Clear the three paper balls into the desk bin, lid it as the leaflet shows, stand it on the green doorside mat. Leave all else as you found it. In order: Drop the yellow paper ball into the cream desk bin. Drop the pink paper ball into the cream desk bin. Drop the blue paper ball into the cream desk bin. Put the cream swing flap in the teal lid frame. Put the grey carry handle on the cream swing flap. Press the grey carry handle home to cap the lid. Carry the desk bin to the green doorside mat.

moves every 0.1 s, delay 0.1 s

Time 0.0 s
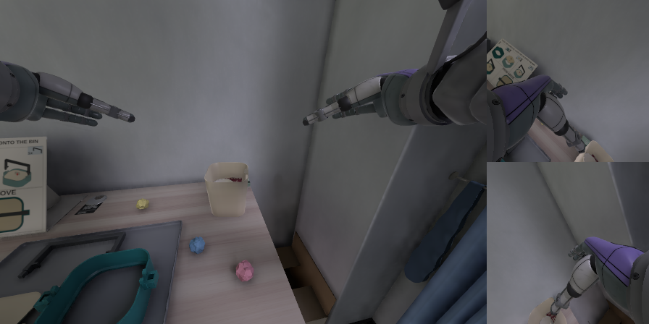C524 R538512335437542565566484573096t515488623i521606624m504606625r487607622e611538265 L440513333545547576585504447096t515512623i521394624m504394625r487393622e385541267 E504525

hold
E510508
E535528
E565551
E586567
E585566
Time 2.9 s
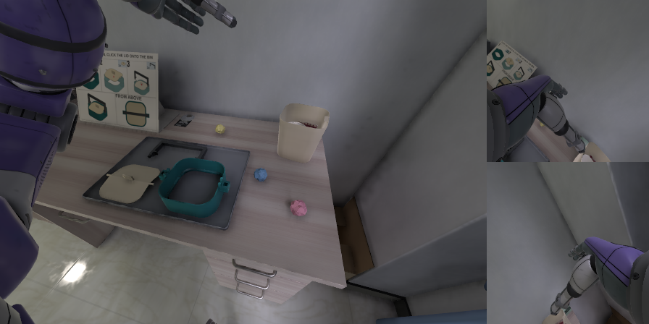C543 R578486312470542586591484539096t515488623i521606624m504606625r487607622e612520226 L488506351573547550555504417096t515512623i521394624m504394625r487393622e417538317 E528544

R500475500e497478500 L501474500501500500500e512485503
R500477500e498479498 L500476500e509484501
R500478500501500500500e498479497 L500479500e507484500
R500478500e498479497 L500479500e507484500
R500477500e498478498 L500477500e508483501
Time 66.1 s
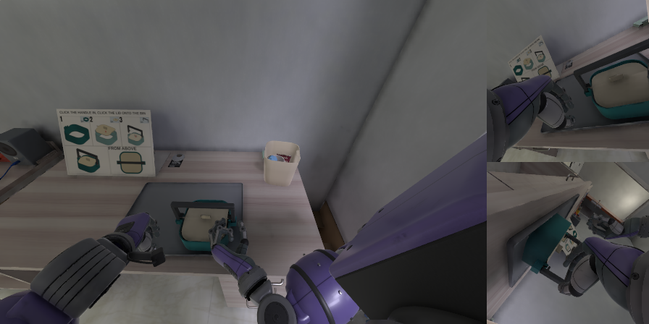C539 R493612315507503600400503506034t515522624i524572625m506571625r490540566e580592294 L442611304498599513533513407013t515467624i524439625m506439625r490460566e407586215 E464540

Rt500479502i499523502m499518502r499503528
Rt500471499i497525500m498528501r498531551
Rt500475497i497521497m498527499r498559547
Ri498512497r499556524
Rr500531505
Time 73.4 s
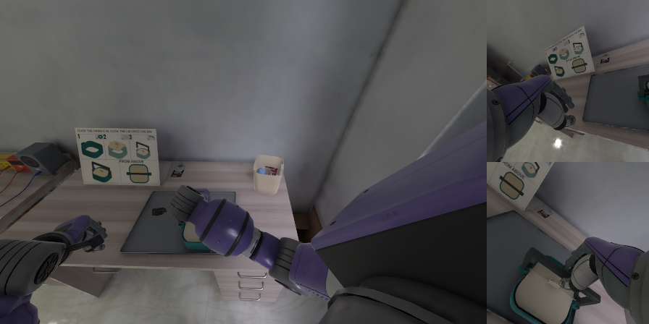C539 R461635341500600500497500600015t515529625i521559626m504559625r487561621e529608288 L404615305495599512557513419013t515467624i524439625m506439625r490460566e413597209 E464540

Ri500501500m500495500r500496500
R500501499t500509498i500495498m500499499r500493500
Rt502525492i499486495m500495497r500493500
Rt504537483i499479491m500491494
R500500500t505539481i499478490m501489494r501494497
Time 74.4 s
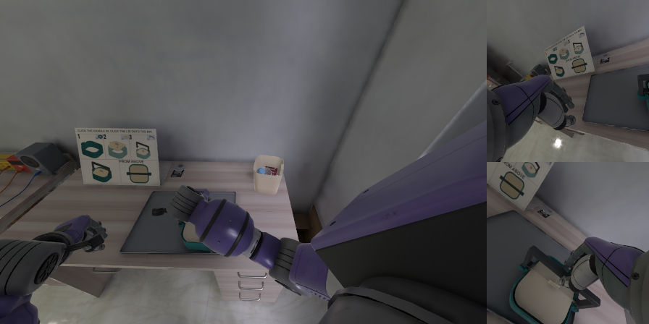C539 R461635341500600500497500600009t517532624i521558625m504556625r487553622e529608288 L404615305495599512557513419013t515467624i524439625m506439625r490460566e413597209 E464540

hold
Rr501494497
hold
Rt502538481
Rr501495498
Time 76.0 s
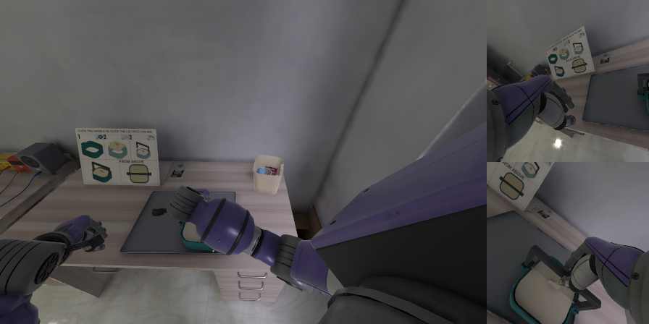C539 R461635342499600501497499600009t516532624i520558625m504556625r487553621e531607291 L404615306495599512557513419013t515467624i524439625m506439625r490460566e413597209 E464540

R501513499e505499505
R501514499e505499505
R501516499e505500503
R501518499
R499501501500500500500 L499501502
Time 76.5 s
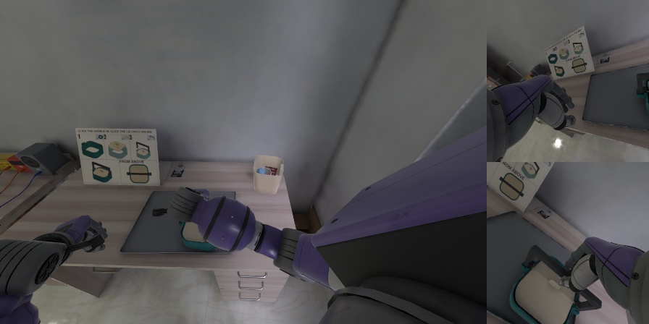C539 R461636342499600502497498600009t516532624i520557625m504555624r487552621e532606294 L404615306495599512557513419013t515467624i524439625m506439625r490460566e413597210 E464540

hold
hold
R500502500
hold
hold
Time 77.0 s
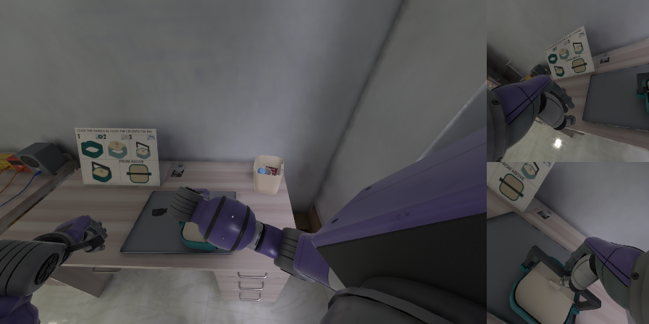C539 R461635342499600502497498600009t516532624i520558625m504556625r487553622e532606294 L404615305495599512557513419013t515467624i524439625m506439625r490460566e413597209 E464540

R501489501
R503476503
R510464510
R519461517500501499500
R526463524
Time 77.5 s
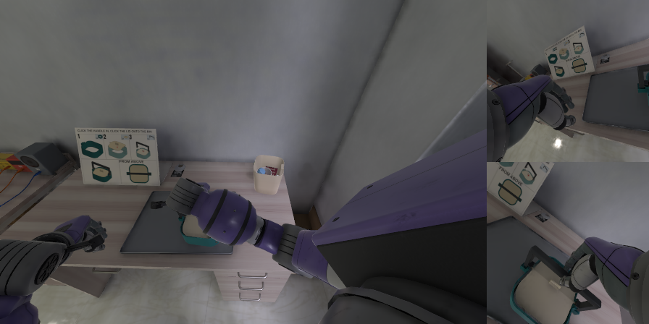C539 R464624345499600502497498600009t516532624i520558625m504556625r487553622e533603298 L404615305495599512557513419013t515467624i524439625m506439625r490460566e413597209 E464540

R529466527499501500500
R531467528500501500500
R531467529500502500500
R532470529e515484520
R534470531500501499500e517483521
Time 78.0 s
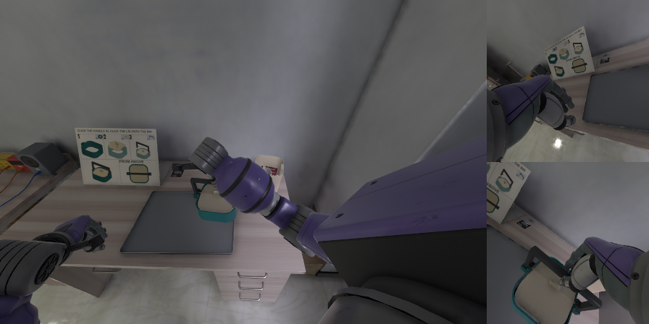C539 R482605361499600501500499600009t516532624i520558625m504556625r487553622e540597308 L404615305495599512557513419013t515467624i524439625m506439625r490460566e413597209 E464540

R535473532500501499500e517484518
R535476532e517484516
R535479532500501500500
R537482533501502500500
R539485535
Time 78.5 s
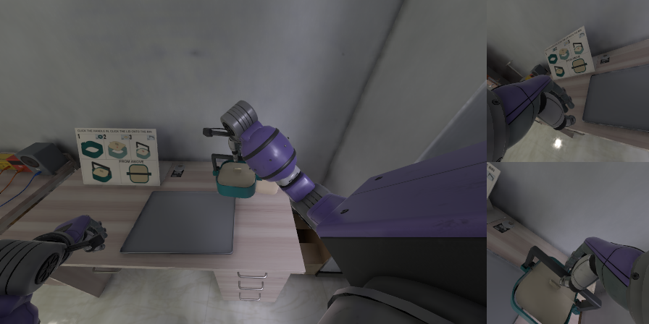C539 R499593376499600501502499600009t516532624i520558625m504556625r487553622e550589316 L404615306495599512557513419013t515467624i524439625m506439625r490460566e413597209 E464540

R540488536500501499500
R539492536500501499500
R539495536501502500500
R539496535
R538497534
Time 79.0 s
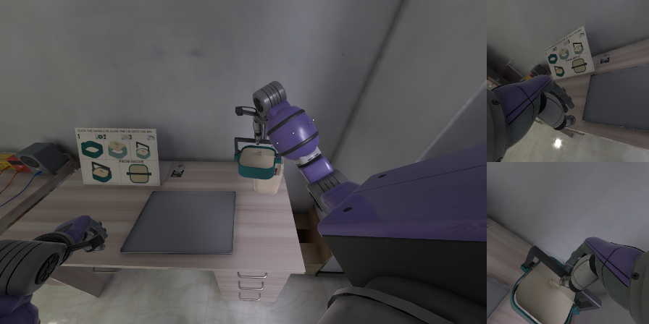C539 R520589395500600501504499600009t516532624i520558625m504556625r487553622e558581320 L404615305495599512557513419013t515467624i524439625m506439625r490460566e413597209 E464540

R531498528500501500500
R522499519
R510499509
R503500503
hold
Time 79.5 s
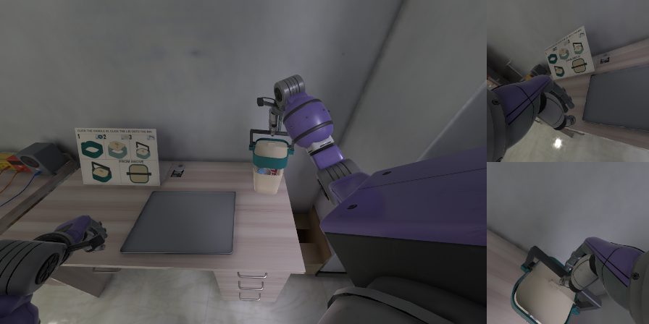C539 R532588406500600501505499600009t516532624i520558625m504556625r487553622e561577323 L404615305495599512557513419013t515467624i524439625m506439625r490460566e413597209 E464540

hold
hold
hold
hold
R500511499
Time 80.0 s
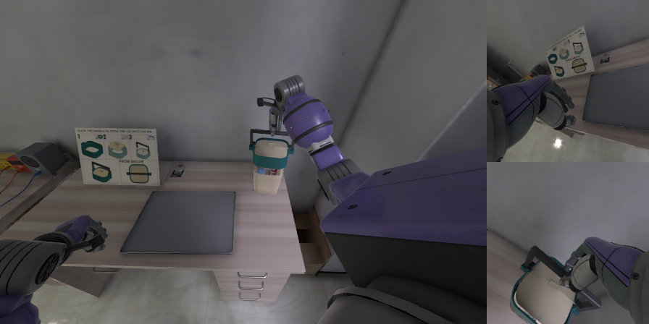C539 R532588406500600501505499600009t516532624i520558625m504556625r487553622e561577322 L404615305495599512557513419013t515467624i524439625m506439625r490460566e413597209 E464540

R501521498501500501500
R501524498501500502500
R501519499
R500515499
R500512500
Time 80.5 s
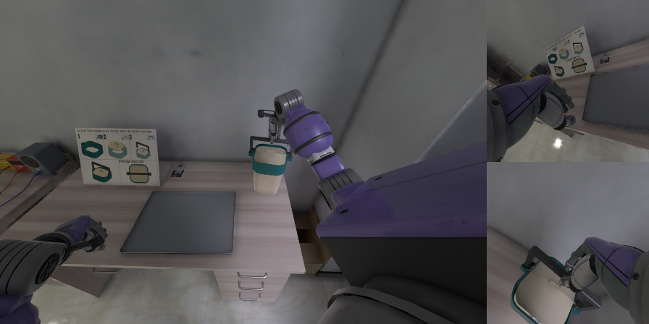C539 R532599405498600503505498600009t516532624i520558625m504556625r487553622e562582318 L404615305495599512557513419013t515467624i524439625m506439625r490460566e413597209 E464540

R500506500
hold
hold
hold
R500501500
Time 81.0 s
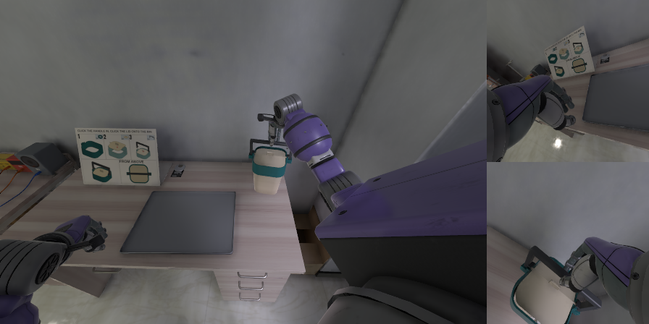C539 R532600405498600503505498600009t516532624i520558625m504556625r487553622e562583318 L404615305495599512557513419013t515467624i524439625m506439625r490460566e413597209 E464540

R500503500
R500505500
R500505500
R499507500
R499509500
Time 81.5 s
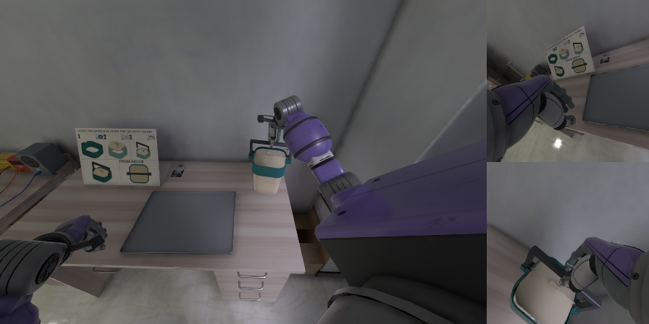C539 R532601406498600503505497600009t516532624i520558625m504555625r487553622e562583318 L404615306495599512557513419013t515467624i524439625m506439625r490460566e413597209 E464540

R500511500499500500500
R500513500
R499515500
R499517500
R499518500
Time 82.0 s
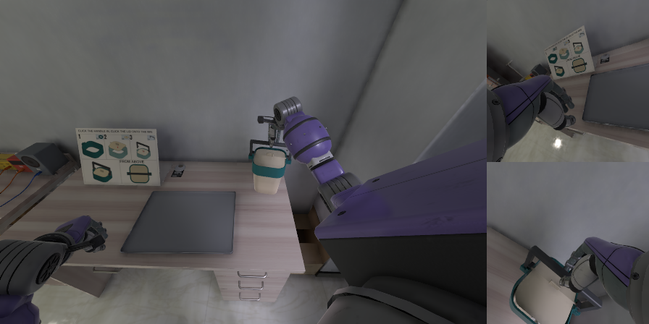C539 R532602406498600504505496600009t516532624i520557625m504555624r487553621e562584318 L404616306495599512557513419013t515467624i524439625m506439625r490460566e413597210 E464540

R499520500
R500501502500500500500 L500501503
R500501501499500500500
hold
hold
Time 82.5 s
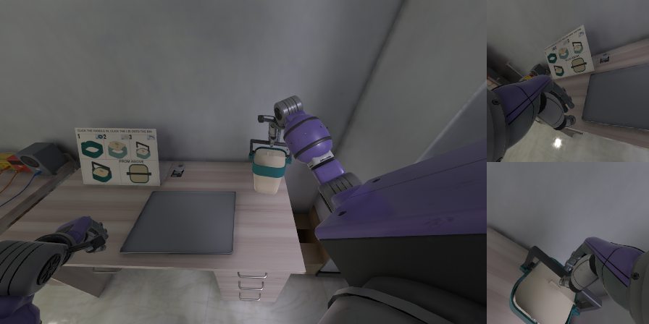C539 R533601405497600503505497600009t516532624i520557625m504555625r487553622e563583317 L404616305495599512557513418013t515467624i524439625m506439625r490460566e413597209 E464540

hold
hold
R499493500499500500500
R499482499499499500500
R498473500500496500500
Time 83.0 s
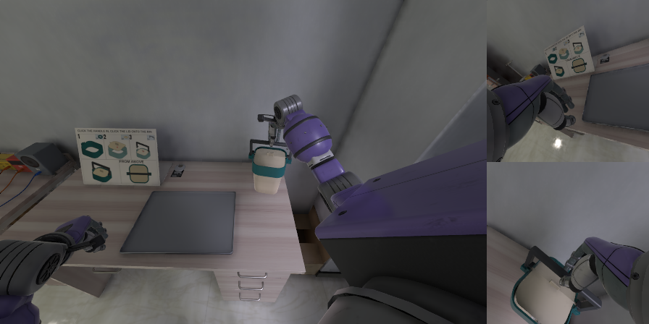C539 R532598405497600503505498600009t516532624i520558626m504556625r487553622e562582318 L404616305495599512557513418013t515467624i524439625m506439625r490460566e413597209 E464540

R496471499500492500500
R492472497499487500500
R489473496499483500500
R485474496500482500500
R484476495500482500500
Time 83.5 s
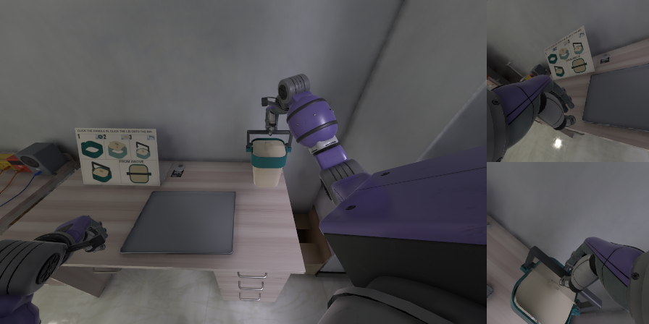C539 R527584404497600501480498598009t516532624i520558626m504556625r487553622e562576323 L404616306495599512557513419013t515467624i524439625m506439625r490460566e413597209 E464540

R483476494499482500500
R483476494499482500500
R484477495500482500500
R484477495500483500500
R487481496499487501500
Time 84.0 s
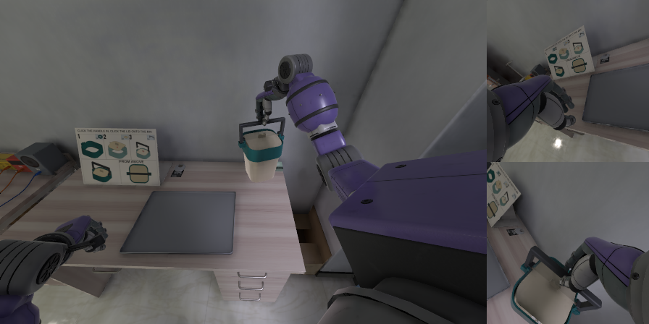C539 R519572401498600500450499586009t516532624i520558626m504556625r487553622e559568328 L404616306495599512557513419013t515467624i524439625m506439625r490460566e413597209 E464540

R490487496499490501500
R495493498
hold
R500499500500500500500
hold
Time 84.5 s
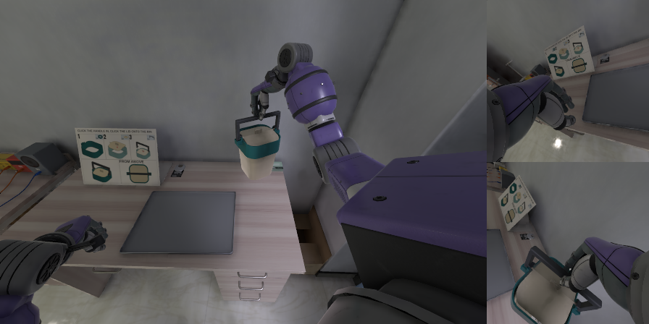C539 R516568400497600499442499582009t516532624i520558626m504556625r487553622e557566329 L404616306495599512557513419013t515467624i524439625m506439625r490460566e413597209 E464540

hold
hold
hold
B502502505
B506507515
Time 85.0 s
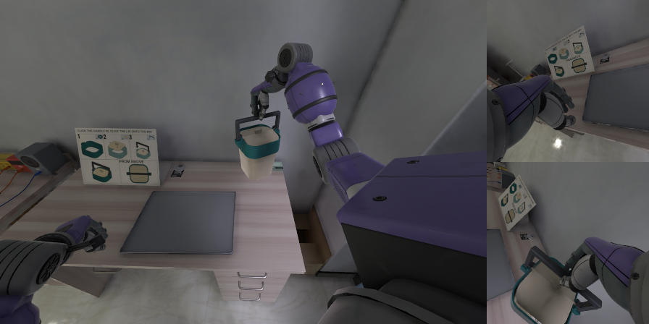C539 R516568400497600499442499582009t516532624i520558626m504556625r487553622e557566330 L404616306495599512557513419013t515467624i524439625m506439625r490460566e413597209 E464540

B510513527
B514519538
B518525549
B521529558
B523532565
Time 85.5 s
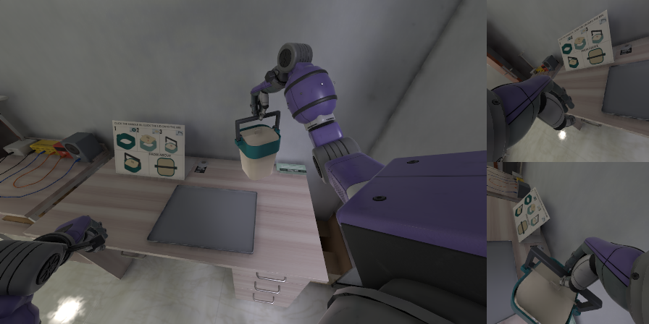C539 R516568400497600499442499582009t516532624i520558626m504556625r487553622e557566329 L404616305495599512557513419013t515467624i524439625m506439625r490460566e413597209 E464540

B525535571
R500499499 L500500499 B527538576
B527538576
B527539577
B526538575
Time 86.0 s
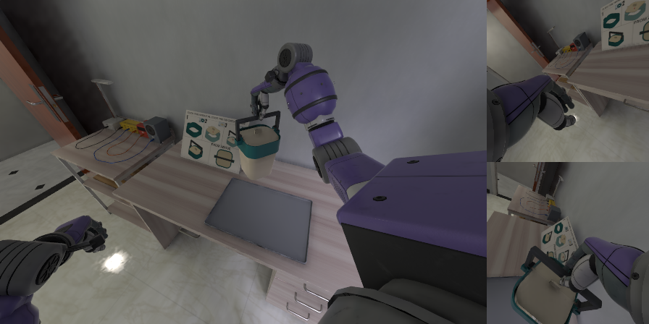C539 R516569400497600499442499582009t516532624i520558626m504556625r487553622e557566329 L404616305495599512557513418013t515467624i524439625m506439625r490460566e413597208 E464540

B526536573
B524533568
B522530561
B518525551
B515521542
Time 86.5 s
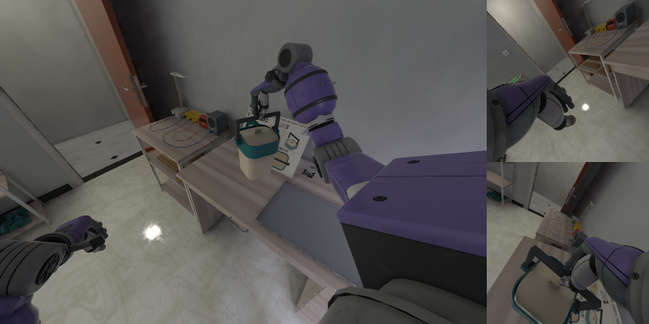C539 R516568400497600499442499582009t516532624i520558626m504556625r487553622e558566329 L404616305496599512556513418013t515467624i524439625m506439625r490460566e414597208 E464540

B512516533
B508510521
B504504509
hold
hold
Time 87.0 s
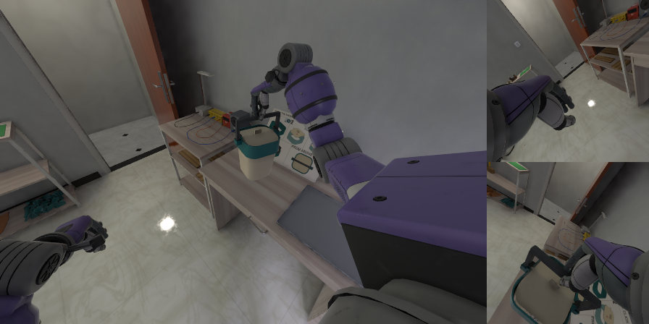C539 R516568400497600499442499582009t516532624i520558626m504556625r487553622e557566329 L404616305495599512556513418013t515467624i524439625m506439625r490460566e413597209 E464540

hold
hold
hold
hold
hold
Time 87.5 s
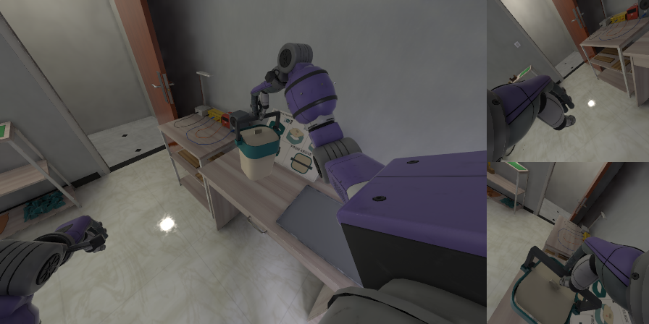C539 R516568400497600499442499582009t516532624i520558626m504556625r487553622e557566329 L404616305495599512557513418013t515467624i524439625m506439625r490460566e413597209 E464540

hold
E507500
E529501
E559501
E584501
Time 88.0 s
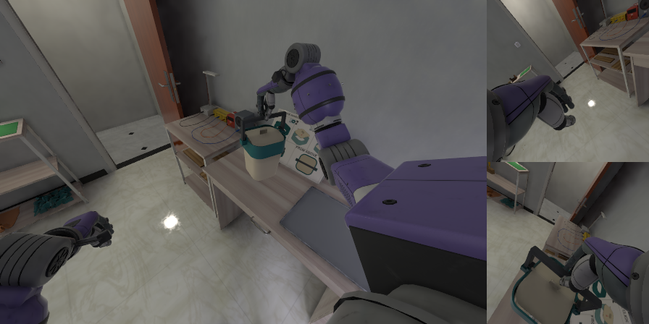C539 R532568398497600499450499587009t516532624i520558626m504556625r487553622e566566323 L412616314496599513548513413013t515467624i524439625m506439625r490460566e411597217 E470540

E589500
E572500
hold
hold
hold
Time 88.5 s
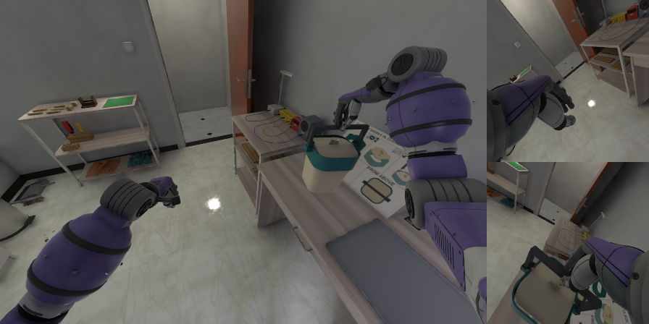C539 R586568378497600501482499598009t516532624i520558626m504556625r487553622e593566296 L444616339501599513517513402013t515467624i524439625m506439625r490460566e411597248 E489540

hold
hold
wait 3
B502501500
B506502501
B510502502
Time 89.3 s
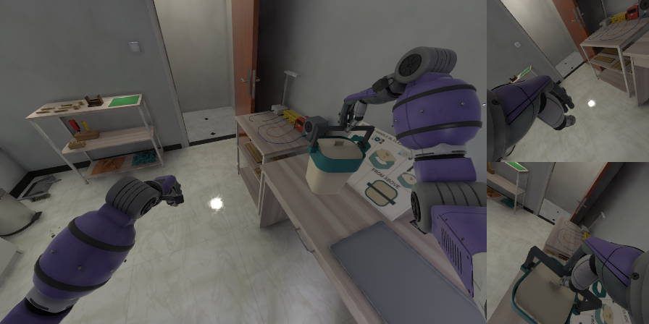C539 R586568377497600501483499599009t516532624i520558626m504556625r487553622e593566296 L445615340501599513516513402013t515467624i524439625m506439625r490460566e411597249 E489540

B513503503
B516504504
B519506505
B522507505
B525507506
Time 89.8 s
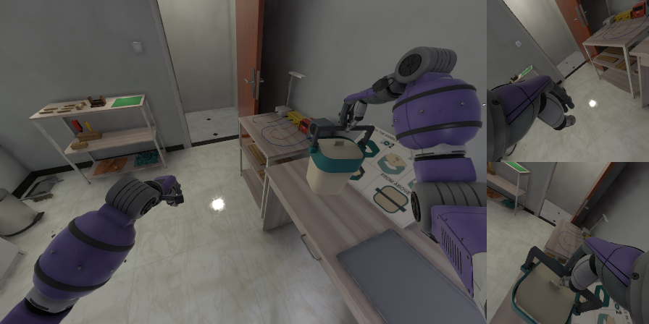C539 R586568377497600501483499599009t516532624i520558626m504556625r487553622e593566296 L445616340501599513516513402013t515467624i524439625m506439625r490460566e411597249 E489540

B529508507
B532509508
B535510508
B537511509
B540512509
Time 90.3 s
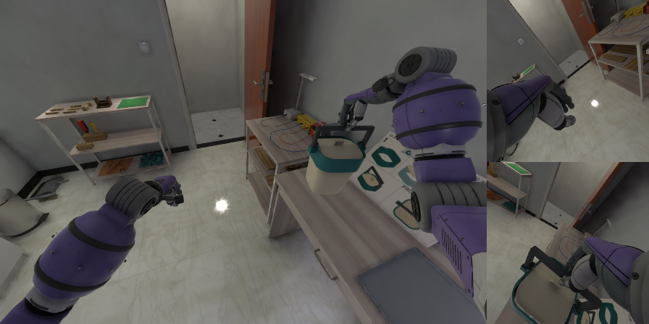C539 R586568377497600501483499599009t516532624i520558626m504556625r487553622e593566296 L445616340501599513516513402013t515467624i524439625m506439625r490460566e411597249 E489540

B543512510
B545513511
B548514512
B550515512
B554515512
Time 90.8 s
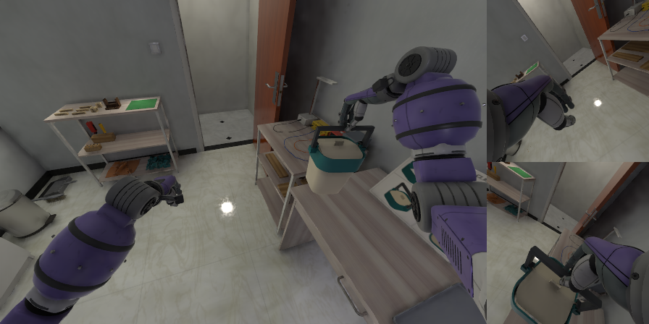C539 R586568377497600501483499599009t516532624i520558626m504556625r487553622e593566296 L445616340501599513516513402013t515467624i524439625m506439625r490460566e411597248 E489540

B557516513
B558517513
B560518514
B561518515
B562518515
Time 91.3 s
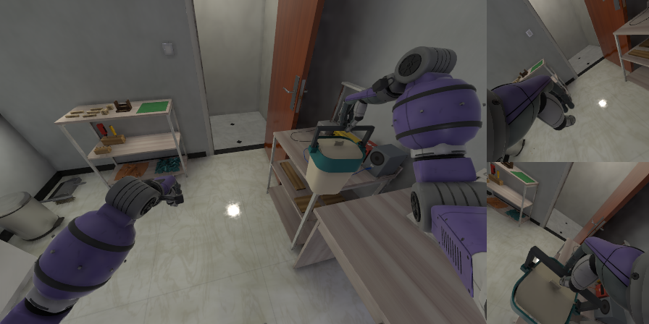C539 R586568377497600501483499599009t516532624i520558626m504556625r487553622e595566292 L445616340501599513516513402013t515467624i524439625m506439625r490460566e413597246 E489540

B566519515
B566519515
B568520516
B569521517
B572522517
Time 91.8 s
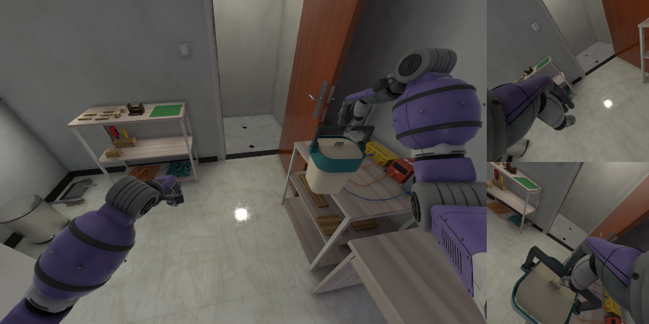C539 R586568377497600501483499599009t516532624i520558626m504556625r487553622e595566292 L445615340501599513516513402013t515467624i524439625m506439625r490460566e413597246 E489540

B573522517
B572521517
B572521517
B574521517
B575522518
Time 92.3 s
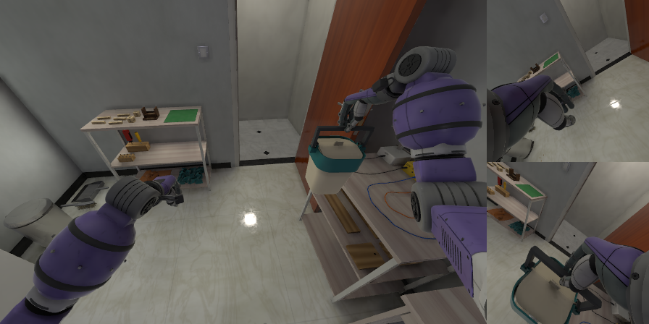C539 R586568377497600501483499599009t516532624i520558626m504556625r487553622e593566296 L445615340501599513516513402013t515467624i524439625m506439625r490460566e411597249 E489540

B574522518
B574522517
B575522517
B575523518
B574522518
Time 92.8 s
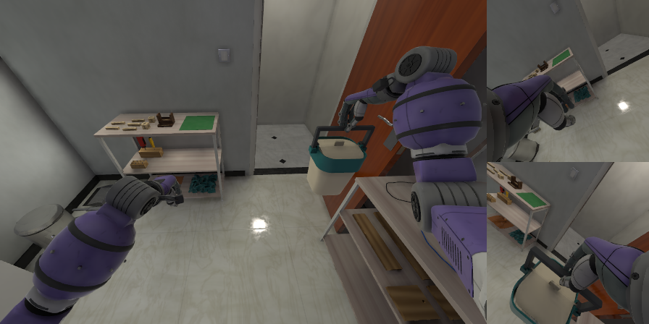C539 R587568377497600500483499599009t516532624i520558626m504556625r487553622e593566295 L445616340501599513516513402013t515467624i524439625m506439625r490460566e411597248 E489540

B575522518
B572521517
B572521517
B571521517
B570521516
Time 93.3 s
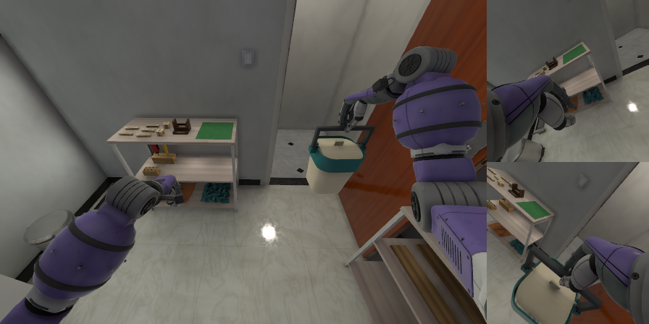C539 R586568377497600501483499599009t516532624i520558626m504556625r487553622e593566296 L445616340501599513516513402013t515467624i524439625m506439625r490460566e411597248 E489540

B569521516
B569520516
B568520516
B566519515
B564519515
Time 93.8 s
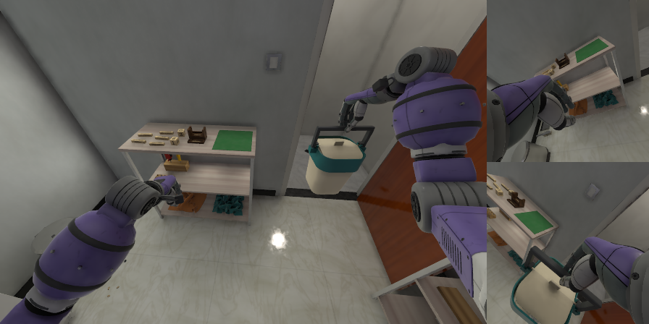C539 R587569377497600500483499599009t516532624i520558626m504556625r487553622e593566295 L445616339501599513516513402013t515467624i524439625m506439625r490460566e411597248 E489540

B562518515
B559517514
B557517514
B556516513
B554516513
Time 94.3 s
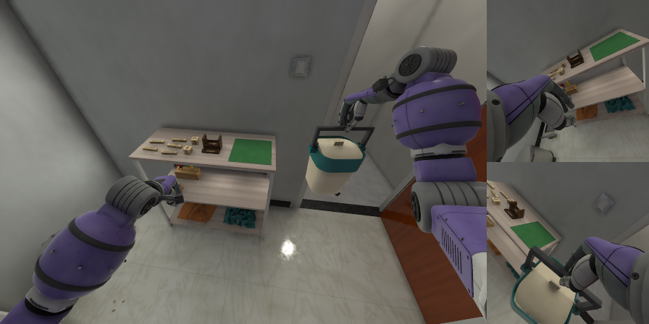C539 R586568377497600501483499599009t516532624i520558626m504556625r487553622e593566296 L445616340501599513516513402013t515467624i524439625m506439625r490460566e411597249 E489540

B550515512
B549514511
B547513511
B544513510
B540512510
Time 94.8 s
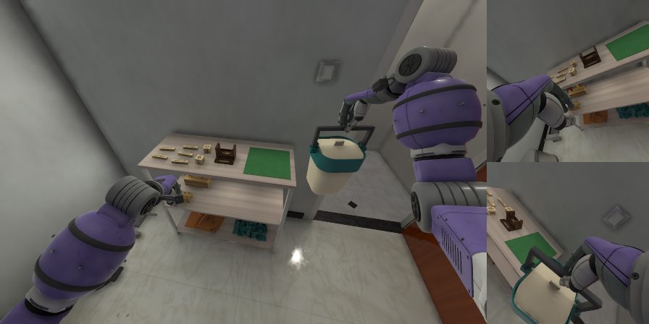C539 R587569377497600500483499599009t516532624i520558626m504556625r487553622e593566295 L445616339501599513516513402013t515467624i524439625m506439625r490460566e411597248 E489540

B538511509
B535510508
B532509507
B530508507
B526507507
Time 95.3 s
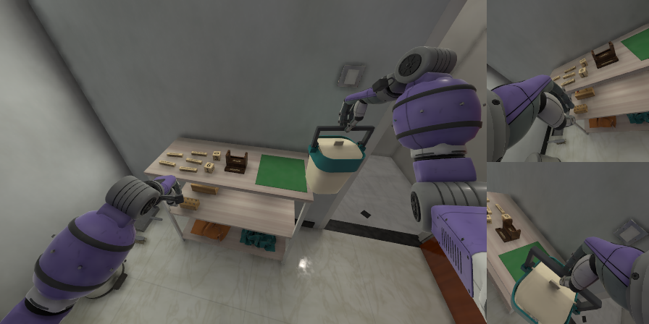C539 R587568377497600501483499599009t516532624i520558626m504556625r487553622e593566295 L445616340501599513516513402013t515467624i524439625m506439625r490460566e411597248 E489540

B523507506
B520506504
B516505503
B513503503
B510502503
